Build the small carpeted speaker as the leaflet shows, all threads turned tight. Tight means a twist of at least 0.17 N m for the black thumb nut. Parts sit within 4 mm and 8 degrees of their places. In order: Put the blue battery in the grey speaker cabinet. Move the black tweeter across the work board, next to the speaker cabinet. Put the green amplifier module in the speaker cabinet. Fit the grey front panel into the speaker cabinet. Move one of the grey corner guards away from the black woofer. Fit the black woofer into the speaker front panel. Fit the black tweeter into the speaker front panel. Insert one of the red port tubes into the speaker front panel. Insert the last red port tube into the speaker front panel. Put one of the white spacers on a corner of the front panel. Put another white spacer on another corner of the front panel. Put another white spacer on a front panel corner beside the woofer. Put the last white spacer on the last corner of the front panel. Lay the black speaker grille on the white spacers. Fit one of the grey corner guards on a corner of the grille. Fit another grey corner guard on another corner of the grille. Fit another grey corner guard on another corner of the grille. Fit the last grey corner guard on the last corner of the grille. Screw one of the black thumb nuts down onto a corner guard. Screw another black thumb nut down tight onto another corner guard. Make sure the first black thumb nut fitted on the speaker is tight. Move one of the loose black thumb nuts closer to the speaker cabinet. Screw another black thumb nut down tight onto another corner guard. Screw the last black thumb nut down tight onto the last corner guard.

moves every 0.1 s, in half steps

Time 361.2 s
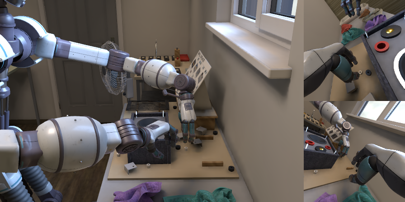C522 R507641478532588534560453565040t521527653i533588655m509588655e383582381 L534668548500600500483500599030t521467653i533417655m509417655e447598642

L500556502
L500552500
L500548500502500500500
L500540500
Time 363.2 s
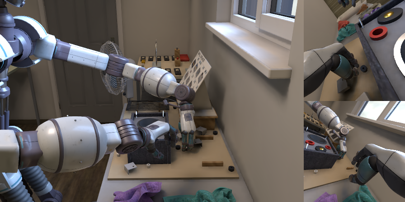C522 R507641478532588534560453565040t521527653i533588655m509588655e383582381 L534680548500600500484499599005t521458654i534432655m509432655e446604638

Lt502486496i499504498m499503497
L500496500t502488497
L500470498i498506498m499505498
L499438498
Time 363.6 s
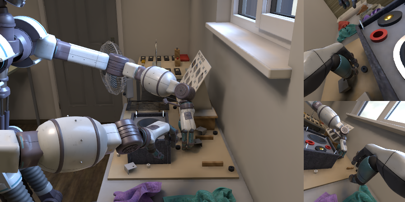C522 R507641478532588534560453565040t521527653i533588655m509588655e383582381 L534676548500600501484499599001t521454653i534430656m508434653e446603639

L488408489500498500500i498508497m500503499e508454527
L472400479e507448529
L457400465m501500500e505450528
L447404456e503456521
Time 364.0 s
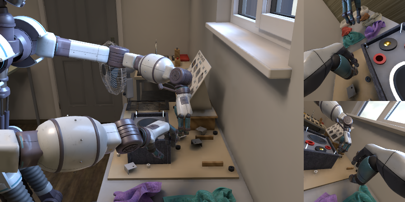C522 R507641478532588534560453565040t521527653i533588655m509588655e383582381 L528655542500600501483499599001t521454653i535430655m509435653e447593645

L435416447e504462517
L432424444e505464512
L428444441e505472503
L435460447
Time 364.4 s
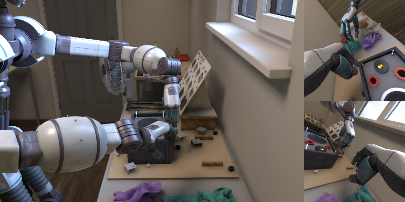C522 R507641478532588534560453565040t521527653i533588655m509588655e383582381 L515642532500600501483499599001t521454653i535430655m509435653e448585648

L452492461
L472520479
L490524491
L499510498
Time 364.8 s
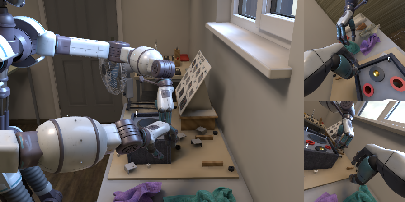C522 R507641478532588534560453565040t521527653i533588655m509588655e383582381 L508643526500600501483499599001t521454653i535430655m509435653e448586647

L500502498
hold
hold
hold
hold
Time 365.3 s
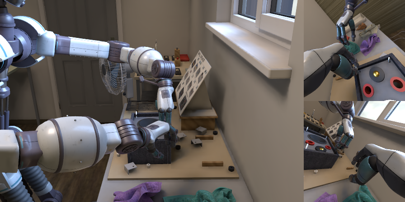C522 R507641478532588534560453565040t521527653i533588655m509588655e383582381 L508643526500600501484499599001t521454653i535430655m509435653e448586647

Lt503491498i497509497m500499501
hold
L502500500
hold
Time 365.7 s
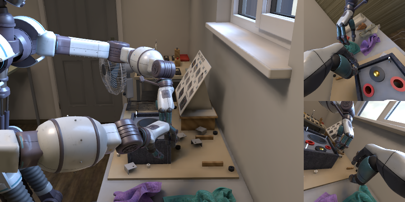C522 R507641478532588534560453565040t521527653i533588655m509588655e383582381 L508643526500600501484499599001t521453653i535429656m509434654e448586647

L500500500
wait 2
L500504502
L499506504
L499508504
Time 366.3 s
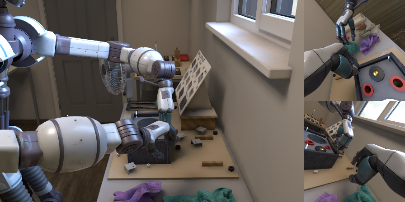C522 R507641478532588534560453565040t521527653i533588655m509588655e383582381 L508644526499600501484499599001t521453653i535429656m509434654e448587647

L502506500i497511496
L502504499
L503504497
L501504496
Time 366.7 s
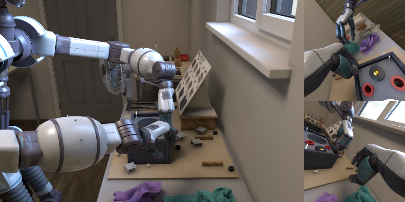C522 R507641478532588534560453565040t521527653i533588655m509588655e383582381 L508645526499600501484499599001t521453653i534429656m509435654e448587647

L500504498
L500504500
hold
L500502500
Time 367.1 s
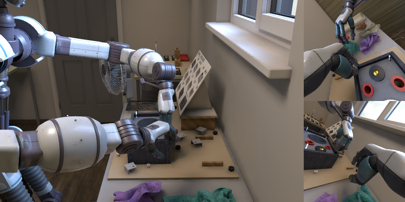C522 R507641478532588534560453565040t521527653i533588655m509588655e383582381 L508645526500600501484499599001t521453653i534429656m509435654e448588646

hold
L500502500
Lt504492497m500498501
hold
hold
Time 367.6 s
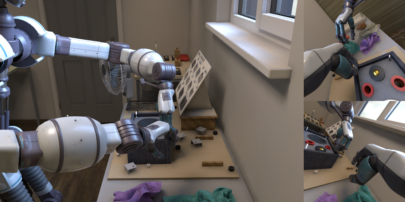C522 R507641478532588534560453565040t521527653i533588655m509588655e383582381 L508646526499600501484499599001t521453653i534429656m508434654e448588646

L500508500
L500518500
L500522502t503495499i498508497
L500518502
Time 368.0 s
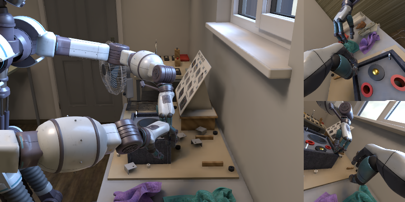C522 R507641478532588534560453565040t521527653i533588655m509588655e383582381 L508649526499600501484499599001t521453653i534429656m508434654e448589646

L500510502
hold
L500500500
hold
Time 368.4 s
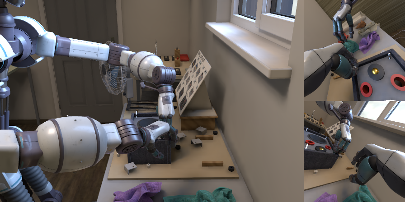C522 R507641478532588534560453565040t521527653i533588655m509588655e383582381 L508650526500600501484499599001t522454653i535429655m508434654e447590646

Lt502496499i498506498
Lt501499499i499502499m500499500
Lt500501500i500499500
hold
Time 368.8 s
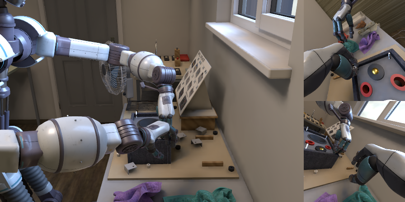C522 R507641478532588534560453565040t521527653i533588655m509588655e383582381 L508650526499600501484499599003t522455653i535429655m508434653e447590646

Lt500501500i500499500m500498500
Lt500501500i500498500m500498500
Lt500503500i500496500m500495501
Lt500506500i500491500m500488501
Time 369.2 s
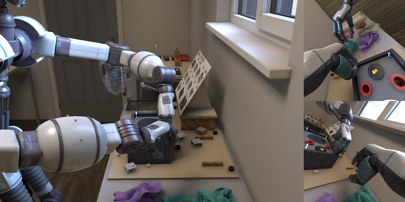C522 R507641478532588534560453565040t521527653i533588655m509588655e383582381 L508650526499600501484499599008t521457653i535426655m508432653e447590646

Lt500508500i500490499m501484501
Lt500505500i499494499m501488501
Li499500500m501497501
Lm500502500
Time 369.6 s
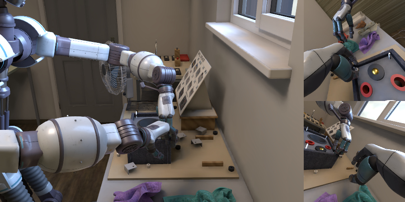C522 R507641478532588534560453565040t521527653i533588655m509588655e383582381 L508650526499600501484499599023t521463653i534419655m509419655e447590646

L500498500m500503500
L500484500
L500466500e505478505
L500454500e505472505
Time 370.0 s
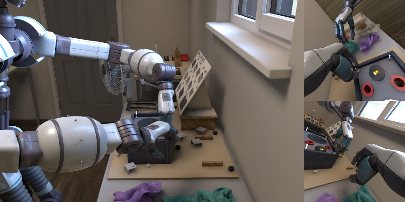C522 R507641478532588534560453565040t521527653i533588655m509588655e383582381 L509645526500600501483499599022t521463653i534421655m509421655e448588646

L500458500e503476503
L500470500
L500488500
hold
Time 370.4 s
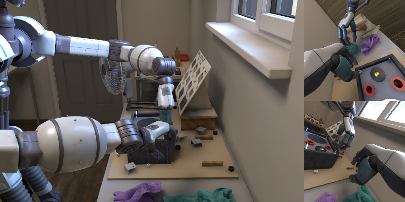C522 R507641478532588534560453565040t521527653i533588655m509588655e383582381 L508640526500600501484499599022t521463653i534421655m509421655e448585647

hold
L500498500
hold
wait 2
L470496503t500504501i500497500m500496500
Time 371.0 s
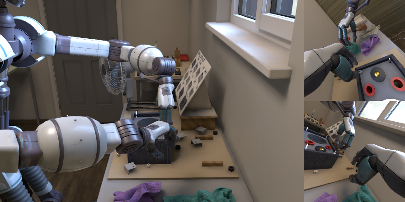C522 R507641478532588534560453565040t521527653i533588655m509588655e383582381 L508640526500600501484499599022t521463653i534421655m509421655e448584647

L436490507500502500500
L406484514500506500500t500503500i500497500e477492550
L389480516498508500500e474488555
L382484518498508500500e470492556
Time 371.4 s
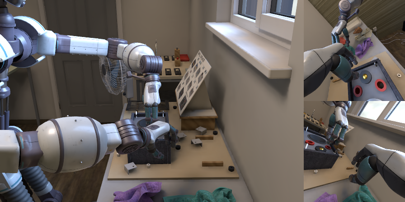C522 R507641478532588534560453565040t521527653i533588655m509588655e383582381 L491637528500600500487500599029t521466653i534417655m509417655e444583656

L380490520500508502500e469496552
L383506522500510502500e466504547
L387524523500510502500e464514545
L404554523500510502500e466528537
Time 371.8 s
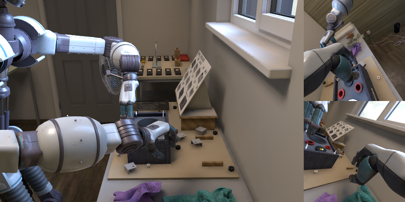C522 R507641478532588534560453565040t521527653i533588655m509588655e383582381 L466638532501600500493500600029t521467653i534417655m509417655e437584667

L422582522500510502500e468540529
L454600519500510502500
L478602513500508502500
L496586509
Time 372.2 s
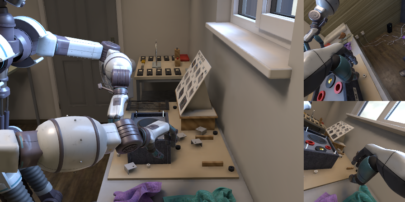C522 R507641478532588534560453565040t521527653i533588655m509588655e383582381 L455657536500600500500500600029t521467653i534417655m509417655e431593671

L501562504500502500500
L501532502
L500514500
L500504500
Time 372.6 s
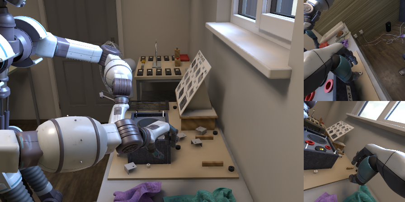C522 R507641478532588534560453565040t521527653i533588655m509588655e383582381 L455666537500600500500500600029t521467653i534417655m509417655e429598671

hold
hold
hold
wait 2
L500498500
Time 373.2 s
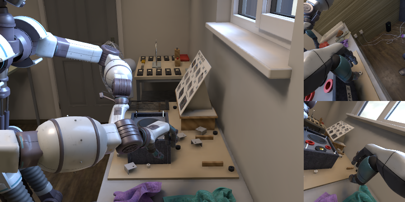C522 R507641478532588534560453565040t521527653i533588655m509588655e383582381 L455666537500600500500500600029t521467653i534417655m509417655e429598671

hold
hold
hold
L500520502500502500500
L501540504
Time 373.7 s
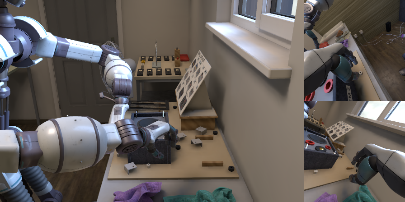C522 R507641478532588534560453565040t521527653i533588655m509588655e383582381 L455667537500600500501500600029t521467653i534417655m509417655e429598671

L499550504e498516493
L501548502502500500500
L500544500
L498538500
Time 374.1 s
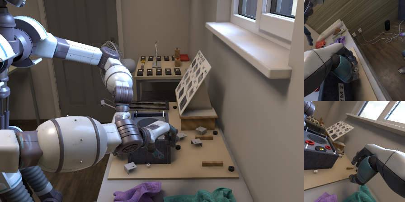C522 R507641478532588534560453565040t521527653i533588655m509588655e383582381 L455678538500600501501499600029t521467653i534417655m509417655e428602669

L500520498
L500506498
hold
hold
Lt500498500i500503500m500502500
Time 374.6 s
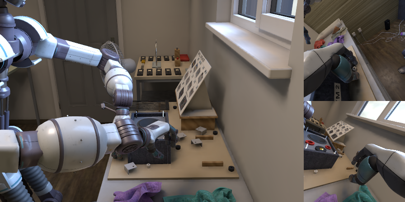C522 R507641478532588534560453565040t521527653i533588655m509588655e383582381 L455680538500600501501499600029t521467653i534417655m509417655e428603669

L500502500t500495500i500506500m500505500
Li500506500m500505500
Lt500496500i500507500m500505500
L500502502t500496500i500507499m500505500
